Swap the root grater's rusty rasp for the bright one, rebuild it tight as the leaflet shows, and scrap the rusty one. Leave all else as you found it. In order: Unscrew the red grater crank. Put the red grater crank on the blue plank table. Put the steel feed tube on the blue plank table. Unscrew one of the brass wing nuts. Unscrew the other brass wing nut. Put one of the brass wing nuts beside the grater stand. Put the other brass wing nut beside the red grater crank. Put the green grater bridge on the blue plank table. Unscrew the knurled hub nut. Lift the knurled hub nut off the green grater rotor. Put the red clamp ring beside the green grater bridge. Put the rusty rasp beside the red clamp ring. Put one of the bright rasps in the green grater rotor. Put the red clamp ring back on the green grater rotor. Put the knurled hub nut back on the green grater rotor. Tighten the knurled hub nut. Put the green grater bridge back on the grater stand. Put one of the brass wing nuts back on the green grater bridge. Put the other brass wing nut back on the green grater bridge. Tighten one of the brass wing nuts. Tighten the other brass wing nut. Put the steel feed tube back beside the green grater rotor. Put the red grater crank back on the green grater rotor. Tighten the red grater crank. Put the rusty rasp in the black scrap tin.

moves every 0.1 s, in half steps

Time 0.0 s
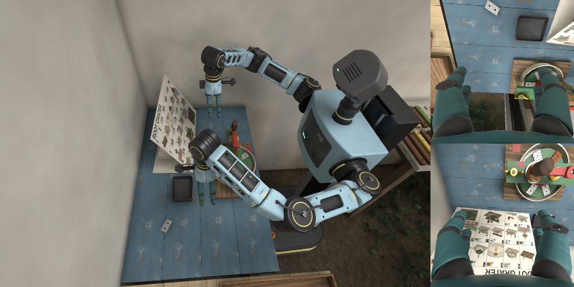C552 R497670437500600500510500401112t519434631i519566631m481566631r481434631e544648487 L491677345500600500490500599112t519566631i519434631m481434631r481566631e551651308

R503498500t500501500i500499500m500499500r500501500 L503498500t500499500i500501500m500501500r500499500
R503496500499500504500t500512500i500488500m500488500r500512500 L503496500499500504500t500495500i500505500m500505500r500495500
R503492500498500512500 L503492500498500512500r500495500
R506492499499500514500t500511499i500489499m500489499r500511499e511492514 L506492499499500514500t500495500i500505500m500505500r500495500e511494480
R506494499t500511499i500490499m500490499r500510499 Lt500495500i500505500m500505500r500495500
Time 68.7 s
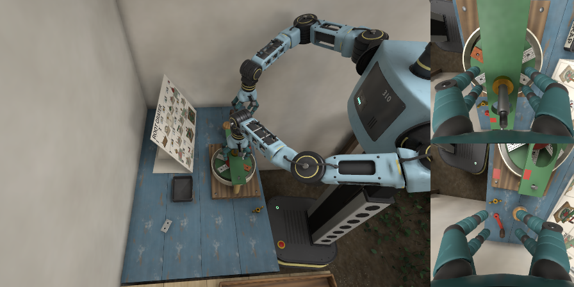C552 R534690448500600500403500477044t518470631i519530631m481531631r481470631e594615492 L522708398500600500400500494070t519543631i519457631m481457631r481543631e567639337

Lt500488500i500511500m500511500r500488500
Lt500499500i500503500m500502500r500498500
Lt500491499i500514498m500513498r500487498
Lt500478494i500533490m500533490r500467490
Lt500466488i500548478m500549478r500451478
Lt500467488i500548478m500548478r500452478
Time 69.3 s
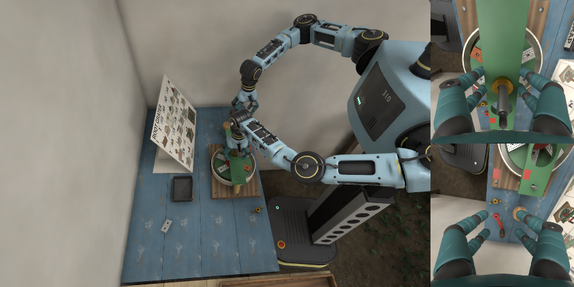C552 R534690448500600500403500477044t518470631i519530631m481531631r481470631e594615492 L522708398500600501400500494051t519533630i519466631m481466631r481533631e567639337

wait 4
L505496497
hold
hold
hold
L504464498
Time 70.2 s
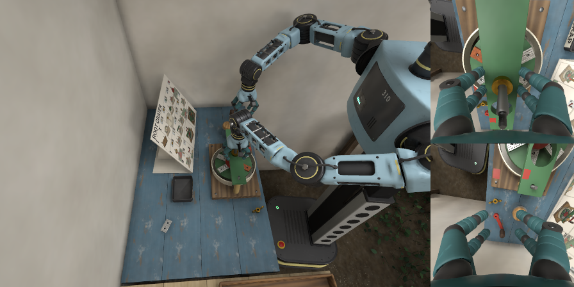C552 R534690448500600500403500477044t518470631i519530631m481531631r481470631e594615492 L522708398500600501400500494051t519533630i519466631m481466631r481533631e567639336

L503432497
L503396497
L505380491500498500500
L503388471498488499500
L500412443498474499500
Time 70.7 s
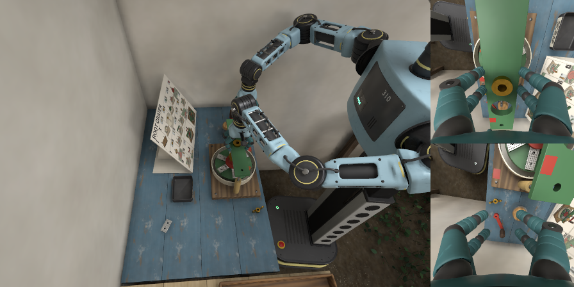C552 R534690448500600500403500477044t518470631i519530631m481531631r481470631e594615492 L522687396500600500400500491051t519533630i519466631m481466631r481533631e563635331

L496460407498458499500
L495500380500446500500
L495528364498440499500
L496540360500436497500
L496544360500436497500
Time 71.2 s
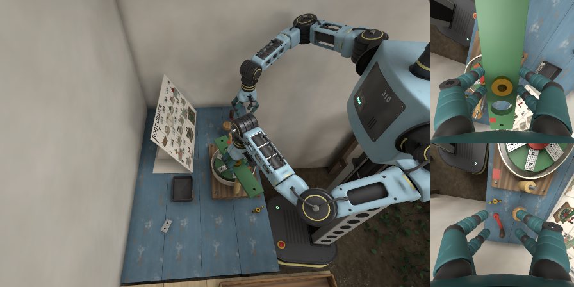C552 R534690448500600500403500477044t518470631i519530631m481531631r481470631e594615492 L521690370500600501412500452051t519533630i519466631m481466631r481533631e565641310

L496546360498436499500
L497548361498438499500
L498552367498440499500
L498562379498446499500
L497572397497454500500
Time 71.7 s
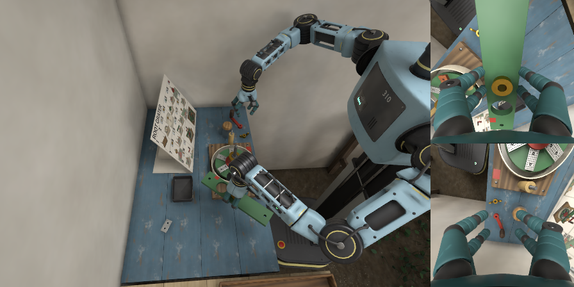C552 R534690448500600500403500477044t518470631i519530631m481531631r481470631e594615492 L519702342501600501442501418051t519533630i519466631m481466631r481533631e575645291

L499586422497464500500
L500596446499474502500
L501602470
L503602487500494500500
L504600495
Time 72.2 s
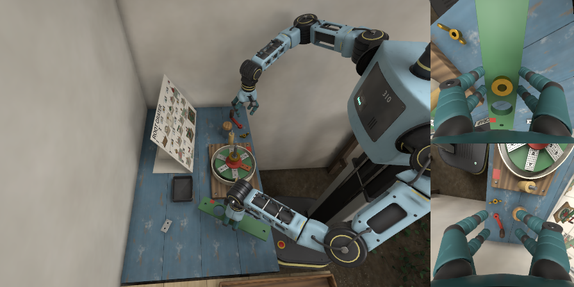C552 R534690448500600500403500477044t518470631i519530631m481531631r481470631e594615492 L519725332501600500456501410051t519533630i519466631m481466631r481533631e580650290

L504598501
L504580501
L503560503t500476493i500538486m500538486r500463486
L503532503t500491499i500514498m500514498r500486498
Lt500501500i500499500m500499500r500501500
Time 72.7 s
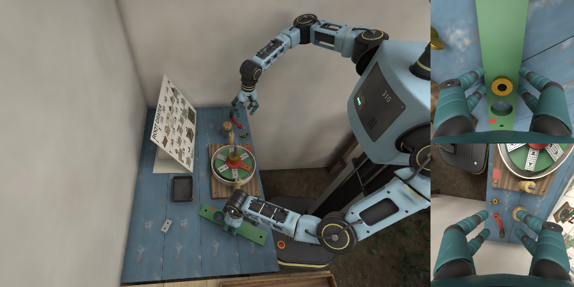C552 R534690448500600500403500477044t518470631i519530631m481531631r481470631e594615492 L519740332501600500456501410053t519533631i519465631m481465631r481534631e580653298

Lt500503500i500497500m500497500r500503500
Lt500504500i500495500m500495500r500505500
Lt500510500i500490500m500490500r500510500
Li500493500m500493500
Lt500505500i500496500r500506500
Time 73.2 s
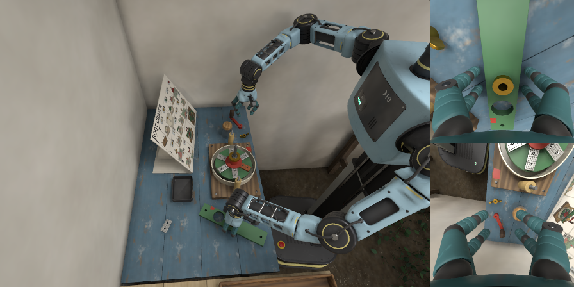C552 R534690448500600500403500477044t518470631i519530631m481531631r481470631e594615492 L519740333501600500455500411072t519544631i519456631m481456631r481544631e580653298

Lr500502500
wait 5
L500500500
hold
hold
hold
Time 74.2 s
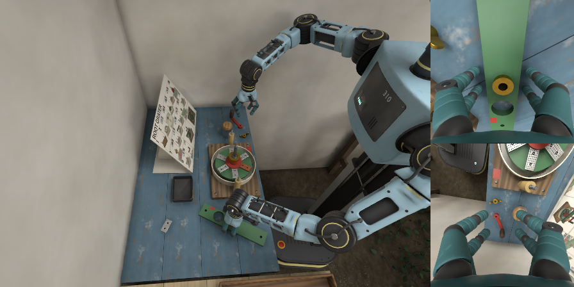C552 R534690448500600500403500477044t518470631i519530631m481531631r481470631e594615492 L519740333501600500455500411072t519544631i519456631m481456631r481544631e580653298

R498478480500522500500 L503470500
R493462461500546500500 L503440500
R485458433500580500500 L503414500500500503500
R481472415502604501500 L503404500
R477486399500622500500 L505400504502500501500e496474458
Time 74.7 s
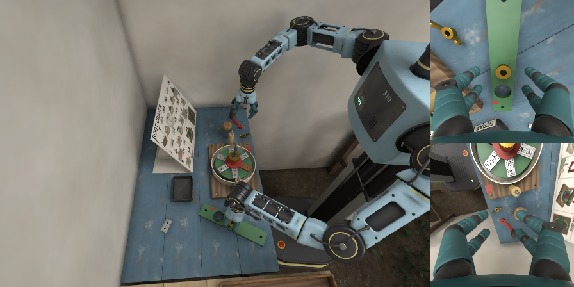C552 R531684437500600501403500525044t518470631i519530631m481531631r481470631e588615488 L519725333499600500455500411072t519544631i519456631m481456631r481544631e581651292

R476494393500630500500e437518435 L506396508503500503500
R476498390500634500500e437518428 L509392515503500505500
R476498390500636503500e441518424 L512390523505502509500t500493501i500505500m500506500r500495500
R478502391500634503500e446522417 L518390535509502515500t500487501i500511500m500512500r500489500
R477506396500630503500e453522415 L525394551512504523500t500488500i500511500r500489500
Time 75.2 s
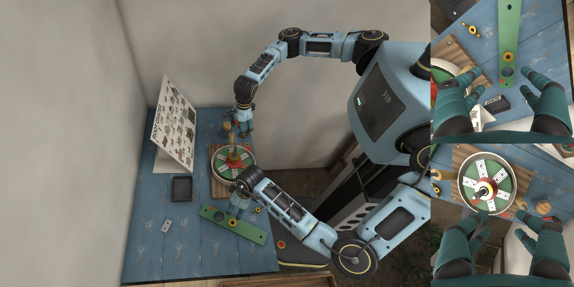C552 R525684413501600501469499595044t518470631i519530631m481531631r481470631e575619473 L521702338491600504455500411057t519535632i519462631m481463631r481538631e581646283

R479520403499622502500e461528414 L538414577517506532500t500488500i500511500m500512500r500488500
R481538415499608502500e472532420 L547438603524508543500t500495500i500510500m500505500r500490500
R489564444500572503500e485536439 L558466622528508551500t500496500i500505500m500505500r500495500
R496584473500538503500 L562486636533508558500i500502499
R501592493 L564500640537508559500t500492498i500509498m500511498r500491498
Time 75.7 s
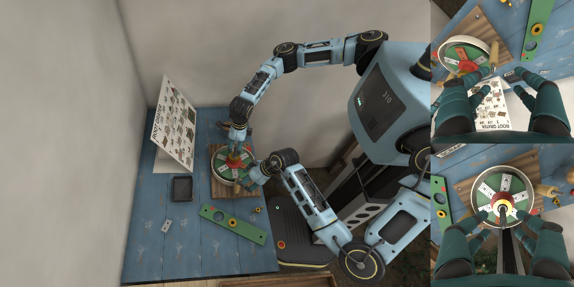C552 R522695399501600501529499596044t518470631i519530631m481531631r481470631e570626457 L530692361459588523450499413039t519527631i519472631m481472631r481528631e587650281

R503586503 L564508640537510559500t500499500i500502500m500503500r500497500
R502560504 L558528628534508553500r500499500
L551550611530508548500
L541574585525506536500
L532590559518506525500
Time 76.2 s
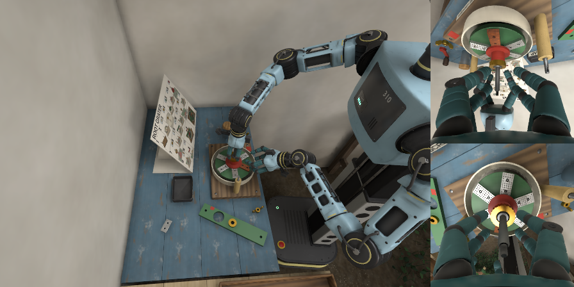C552 R522705399500600501529499596044t518470631i519530631m481531631r481470631e571631454 L539701386434562542446500416036t519526631i519474631m481474631r481526631e600662290

L522596533
L513590516505504507500
L509562505502502504500
R503500500 L507532501
L506510499
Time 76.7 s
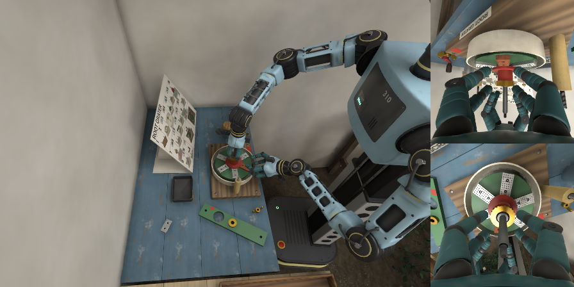C552 R522705399500600501529499596044t518470631i519530631m481531631r481470631e571631455 L541715389432557545445500416036t519526631i519474631m481474631r481526631e606666295

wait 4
R502498501
hold
hold
R503516503 L489508507m500499500r500501500
R502530504 L480518515t500499500i500501500m500502500r500499500
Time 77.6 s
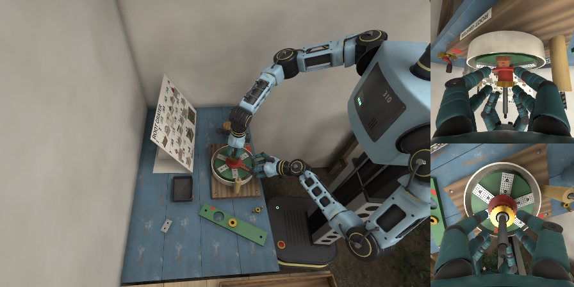C552 R522706399500600501529499596044t518470631i519530631m481531631r481470631e571632455 L541716389432557545445500416036t519526631i519474631m481474631r481526631e606666295

R502536504 L476524517t500495498i500507498m500508498r500493498
R500530503 L481524513t500499500i500501500m500501500r500499500
R503518500499500502500 L489520507t500495499i500508498m500508498r500492498
L497518503t500501501i500499501m500498501r500501501
hold
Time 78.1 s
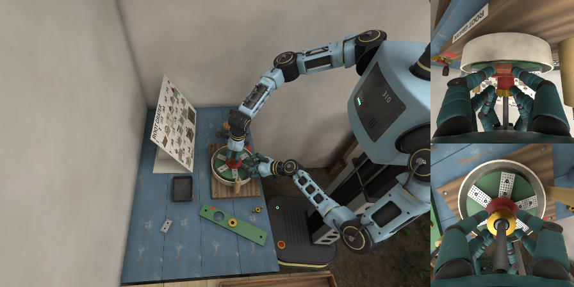C552 R522712400500600500529500596044t518470631i519530631m481531631r481470631e572634453 L537721392432557545445500416026t519522631i519479630m481480630r481521630e605667300

L503506500m500496501
R502500501
Rt500506500i500494500m500494500r500505500 Li500498500
Ri500490500m500489500
Rt500506500i500495500m500493500r500505500 Lt500502500i500498500
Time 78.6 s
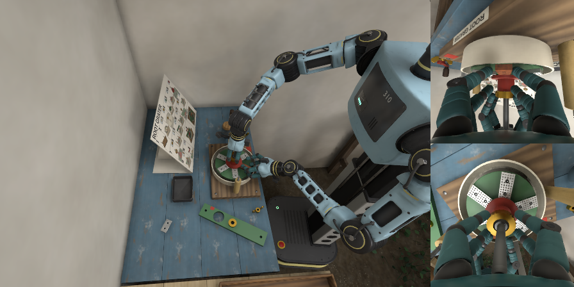C552 R522712400500600500529500596036t518474631i519526631m481526631r481472631e572634453 L537721392432557545445500416030t519523631i519476631m481476631r481523631e605667300

Rt500501500i500495500m500495500r500499500 Li500499500
Rt500503499i500497499m500495499r500505499
Rt500508498i500489497m500487497r500513497
Rt500513496i500484494m500482494r500520494
Rt500510497i500488496m500485495r500515496
hold
Rt500508498
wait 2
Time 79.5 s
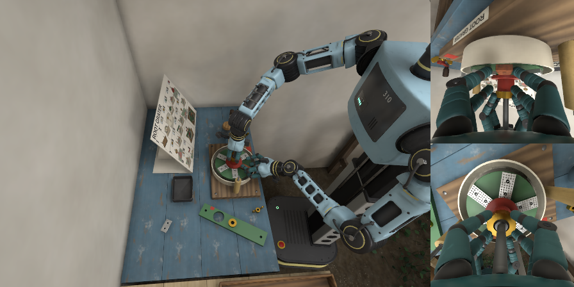C552 R522712400500600500529500596028t519477631i519520630m481524631r481474631e572634453 L537721392432557545445500416032t518524631i519476631m481476631r481523631e605667300

R503498500500462500500
R503498500500424500500e493488496
R503498500500386500500t499508498m500485495r500516496
R502498501500366500500t499510497i500486495m500483494r500518494 Lt501501501i500502500
R502498501500356500500t499511497i500484495m500481494r500521494e491482498 Li500505499
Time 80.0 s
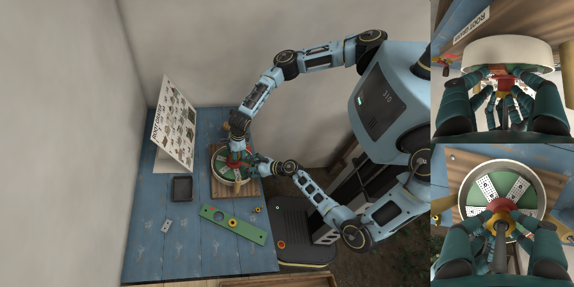C552 R522712400500600500463500593027t519477631i519520630m481523631r481474631e571632453 L537721392432557545445500416036t518524631i519473632m481476631r481523631e605667301

R502496501500352500500i500484494m500480493r500521493
R502496501500352500500 Li500505499
R503496503500350500500 Li500506499
R503498503500352500500e494484501
R502498504500352500500 Lt501499500i500506499
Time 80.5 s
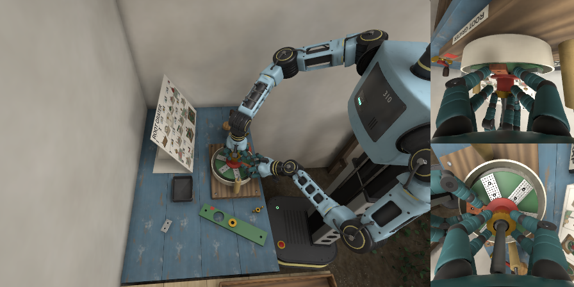C552 R522712399500600500400500508027t519477631i519520630m481523631r481474631e570629453 L537721392431557545445500417035t518525632i519474631m481476631r481523631e605667301

R500496503500352500500 Li500506499
R502496504500352500500 Li500506499
R502496504500352500500e494488498 Li500507499
R501496506500352500500 Lt501498499
R499496504500352500500 Li500507498
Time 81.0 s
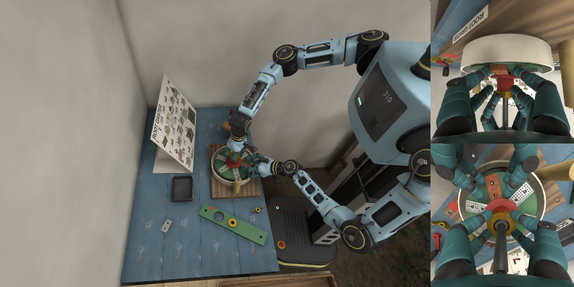C552 R522712399500600500449500414027t519477631i519520630m481523631r481474631e568627453 L537721392431557545445500417033t518525631i519476631m481476631r481523631e605667301

R499496504500352500500e496486499
R499496504500352500500 Lt501498499
R499496504500352500500
R497496503500352500500 Li500504499
R497496503500352500500e495490496 L501504498498500499500
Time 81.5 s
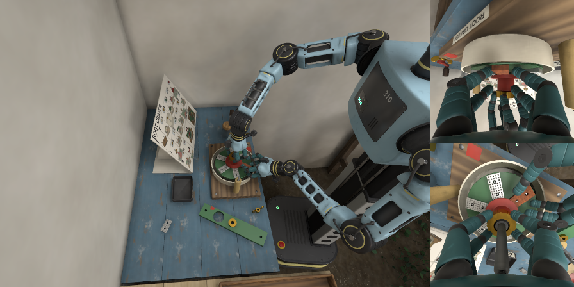C552 R522712400500600500554500416027t519478631i519521630m481523631r481475631e568625453 L537721392431557545445500416030t519524630i519478631m481476631r481523631e605667301

R499496502500352500500 Lt500498500
R499496502499354502500i501483494m501480493r501520494
R498496499499362502500e495490496 Lt500498501i500503500
R498496499499378502500t499508498i501487496m501485495r501515496 Li500502500
R498496499502412501500t500503499i500496499m500495499r500505499 Lt500500501
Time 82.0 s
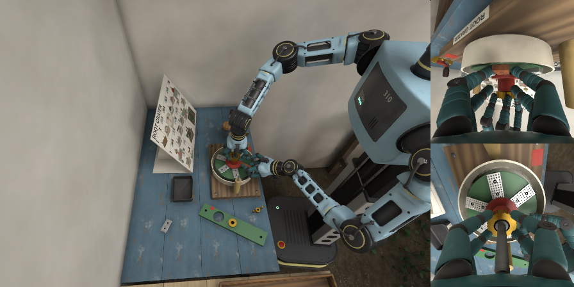C552 R522712400500600500600500502027t519478631i519521630m481524631r481475631e567623452 L537721392432558545445500416028t519522631i519478631m481476631r481523631e605667301

Rt500499500i500501500m500501500r500499500 Li500501500
R500498500500514500500t500496500i500503500m500503500r500497500 Lt500501500
R500498500500568500500t500494500i500504500m500504500r500495500
R501498498500612500500t499493500i500507500m500504499r500493500 Li500499500
R501500498500634500500i500508500m500503499r500496500e501504498 Lt500501500
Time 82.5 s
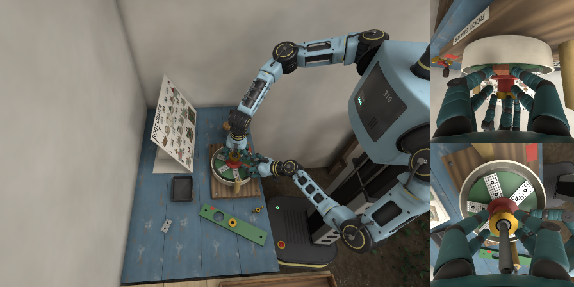C552 R522711400500600500596500472041t519471631i519528631m481530631r481469631e567624452 L537721392432558545445500417028t519523631i519478631m481476631r481523631e605667301

R503500500500646500500i500507500r500499500 Lt500502500
R503500500500648500500i500503500m500501500r500501500
R503498500500650500500i500500501m500499500e501508498 L501500498
R503498500498650499500i500499500 Li500499501
R502500501498650499500
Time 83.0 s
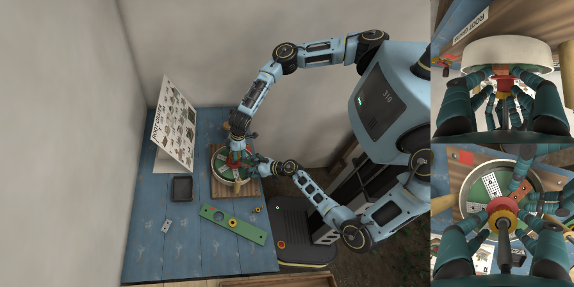C552 R522711400500600500517500401046t518470631i519531631m481531631r481469631e568625453 L537721392432558545445500417030t518524631i519477631m481476631r481523631e605667301

R502500501498650499500i500499500e503508500
R502500501500648500500 Li500499500
R503498500500648500500 Lt501501500
R503498500500648500500
R503500500500650500500e503510500 Li500499500
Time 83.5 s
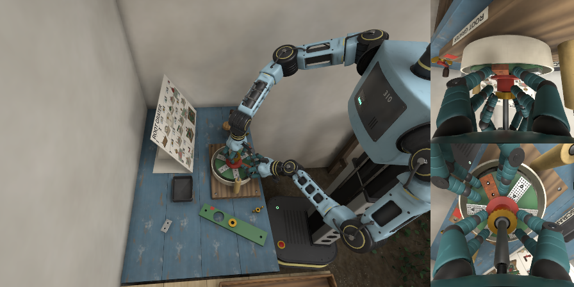C552 R522711400500600500419500441045t518470631i519531631m481531631r481469631e569627453 L537721392432558545445500417031t519524631i519476631m481476631r481523631e605667301

R500500500500650500500 Li500499500
R502500501500650500500
R503498500500650500500e504510501
R503498500500650500500 Lt500501500
R501498498500648500500
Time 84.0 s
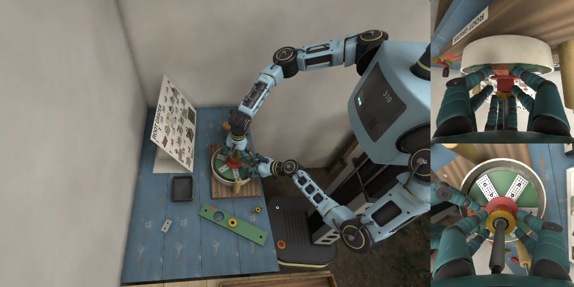C552 R522711400500600500412500548045t518469631i519531631m481531631r481469631e570629453 L537721392432558545445500417032t519524631i519476631m481476631r481523631e605667301

R501498498500648500500e506512499
R503500500500648500500
R502500501500648500500t500505500i500494500m500495500r500505500
R502500501500640500500t500501500i500498500m500498500r500502500e506512499
R503500500500624500500t500505499i500491498m500492499r500509499 Lt500500501
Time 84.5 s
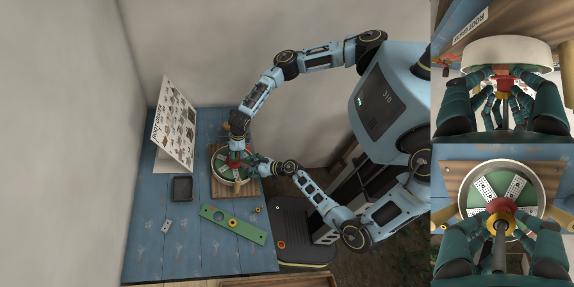C552 R522711400500600500502500600040t518472631i519528631m481528631r481471631e571633453 L537721392432558545445500417032t519524631i519476631m481476631r481523631e605667301

R501498498502582501500t500504500i500495500m500496500r500500501
R503498500500542500500i500495500m500496500r500499500
Rt500503501i500502501m500501501
Rt500501500i500497500m500497500r500505499
Rt500506498i500490497m500488497r500513497
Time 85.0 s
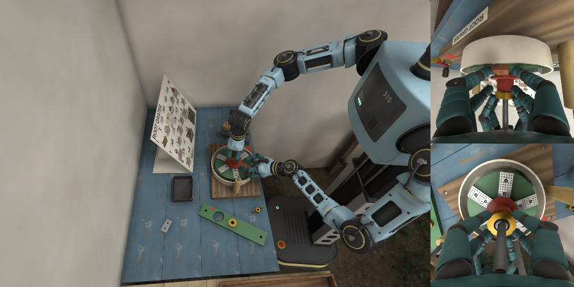C552 R522711400500600500529500596032t518475631i519523631m481525631r481473631e572633454 L537721392432558545445500416032t518524632i519476631m481476631r481523631e605667300

R502500501502494501500i500489497r500513497
R500500500502462501500t500507498i500488496m500487496r500513497
R501498498500424500500t500507498i500488496m500487496r500514496 Lt500500499
R503498500500388500500m500486496r500515496e494486498
R503498500500368500500t500509498i500486496m500485496r500517496 Li500501500
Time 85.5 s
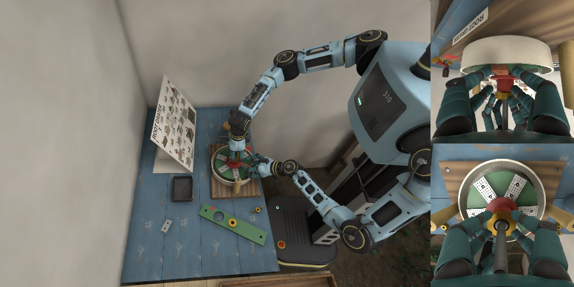C552 R522711400500600500483500599029t519477630i519522630m481524631r481474631e571632453 L537721392432558545445500416032t518523631i519476631m481476631r481523631e605667301

R502498501499358502500i500484495m500483495r500519495 Li500501500
R502498501499354502500t500510497i500483494m500481494r500520494e491488498
R502498501500352500500
R502498501500352500500m500482494 Lt501501501
R502498501500352500500e493486496
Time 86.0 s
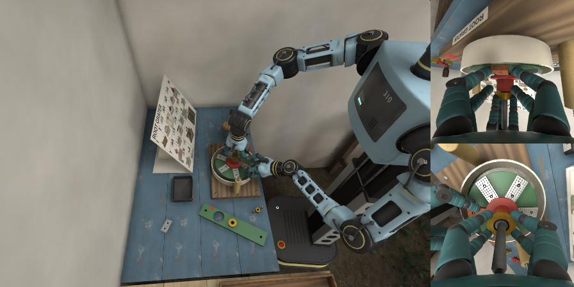C552 R522711400500600500405500530028t519477630i519521630m481523631r481474631e570630453 L537721392432558545445500417032t518523631i519476631m481476631r481523631e605667301

R502498501500352500500
R500498503499352502500
R502498504500352500500e496488499
R502498504500352500500 Li500502500
R500498503500352500500
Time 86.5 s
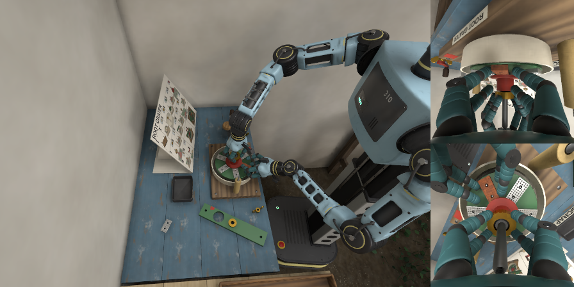C552 R522711399500600500431500427028t519477630i519521630m481523631r481474631e569627453 L537721392432557545445500417031t518523631i519476631m481476631r481523631e605667301

R499498504500352500500e494488498
R499498504500352500500 Lt501501500
R499498504500352500500 Lt501501500
R497498503500352500500
R497498503500352500500e495490496
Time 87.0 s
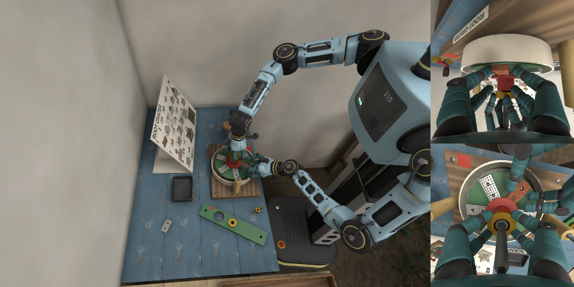C552 R522711400500600500535500406028t519477630i519521631m481523631r481474630e568625453 L537721392432557545445500417031t519524631i519477631m481476631r481523631e604667301

R499498502500352500500
R499498502500352500500
R499498502500354500500e495490496
R499498502500362500500 Li500499500
R498498499500378500500t500507498i500487496m500486495r500515496 Li500499500
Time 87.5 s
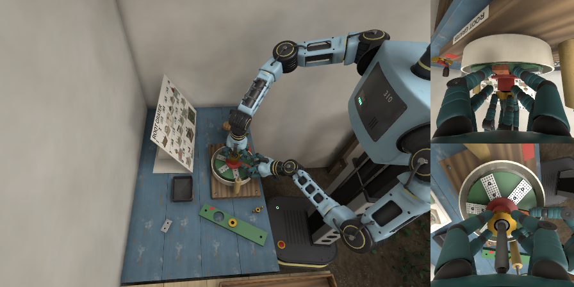C552 R522711400500600500599500486028t519478630i519521631m481524631r481475630e567623452 L537721392432557545445500417031t519524631i519477631m481476631r481523631e604667301

R500498500500412500500t500502500i500496499m500495499r500505499
Rt500499500i500501500m500501500r500499500
R500498500500516500500t500497500i500503500m500503500r500497500 Lt500499500
R501500498500568500500t500495500i500504500m500504500r500495500 Lt500500501
R501500498500612500500e500502497 Lt500500501
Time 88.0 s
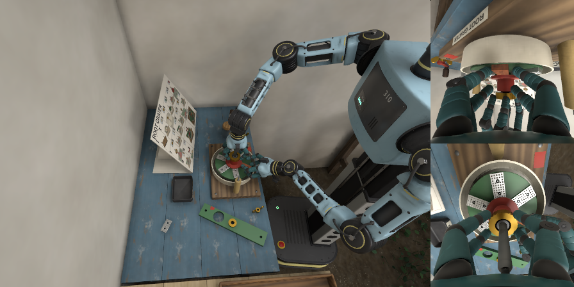C552 R522711400500600500600500491036t519474630i519526631m481529631r481471630e567623452 L537721392432558545445500416031t519524631i519476631m481476631r481523631e605667301

R503500500500634500500r500499500 Lt499500500
R502498501500644500500 Lt500500499
R503498500501648498500
R501498498501650498500e503508497
R501500498500650500500
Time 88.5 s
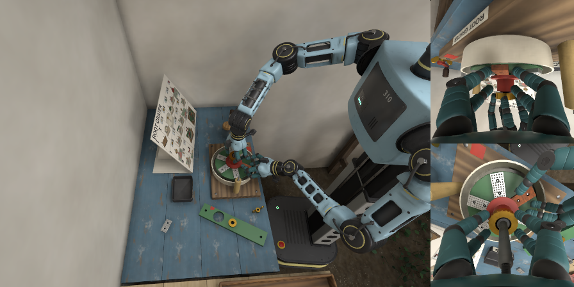C552 R522711400500600500539500408039t519472630i519528631m481529631r481471630e568625453 L537721392432558545445500416031t519524631i519476631m481476631r481523631e605667301

R501500498500650500500i500499499e501504498
R502500501500650500500
R502498501500650500500
R502500501500650500500e503508500 Lt500500501
R502498501500648500500
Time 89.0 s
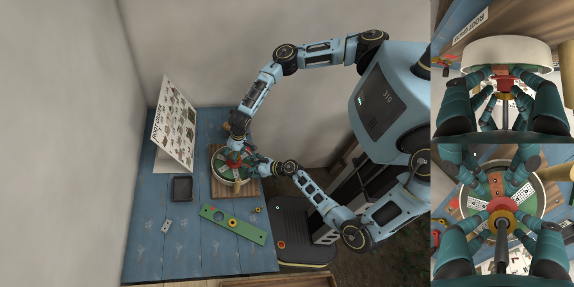C552 R522711400500600500434500425039t519472630i519527630m481529631r481471630e568626453 L537721392432558545445500416031t518524631i519476631m481476631r481523631e605667301

R502500501500648500500
R502500501500650500500i500500501
R503500500499650502500t500499500i500503501m500501500e505508504
R502498501499650502500
R503498500499648502500 Lt501501500
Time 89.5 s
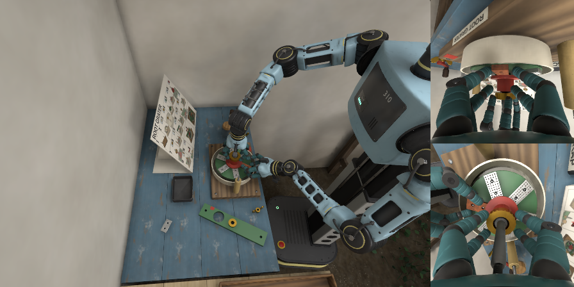C552 R522711400500600500404500527042t519471630i519529631m481530631r481471630e569628453 L537721392432558545445500416031t518524631i519476631m481476631r481523631e605667300

R503498500500648500500
R503500500500650500500e505514497
R503500500500650500500 Lt500501500
R501500498500648500500t499505501i500495500m500494500r500505501
R501500498500638500500t499509501m500490500r500509501e504512498
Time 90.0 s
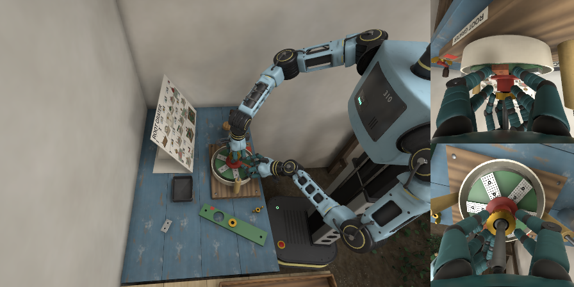C552 R522711400500600500482500598038t519473631i519528631m481528631r481472631e571631454 L537721392432558545445500417032t519524631i519476631m481476631r481523631e605667301

R502500501500622500500t500504501i500495500m500495500r500499500
R500498500500582500500t500499500i500495500m500495500
R502498501500542500500i500495500m500500499
Rt500504499i500497499m500496499r500505499 Li500500501
Rt500510498i500491498m500488497r500514498
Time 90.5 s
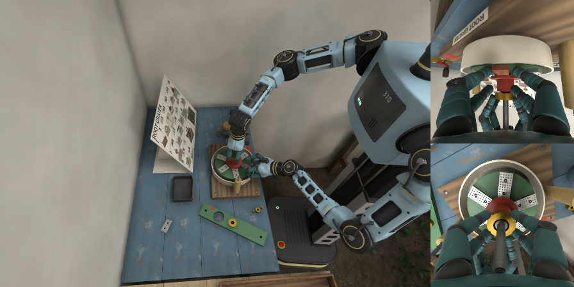C552 R522711400500600500529500596031t519475631i519522631m481525631r481472631e571633454 L537721392432558545445500416032t519524631i519476631m481476631r481523631e605667300

Rt500512497i500488496m500484496r500518496
R501500498500494500500i500487495m500483495
R502498501500464500500i500487495m500482494
R502498501500426500500i500487495r500516495
R502498501500388500500m500482494r500517495e494486498
